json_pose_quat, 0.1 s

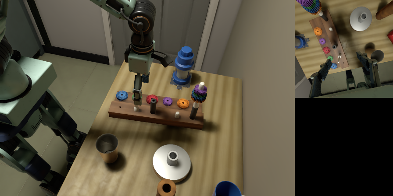R 495 117 214, -1 0 -100, 7 -100 0, 96. Base. Camera 663 -387 808, -18 61 -77, 96 30 1
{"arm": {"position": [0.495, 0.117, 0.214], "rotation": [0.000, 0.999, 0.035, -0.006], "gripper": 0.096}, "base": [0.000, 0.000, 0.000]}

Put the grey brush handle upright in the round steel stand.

{"arm": {"position": [0.519, 0.148, 0.186], "rotation": [-0.001, 0.998, 0.057, 0.000], "gripper": 0.056}}
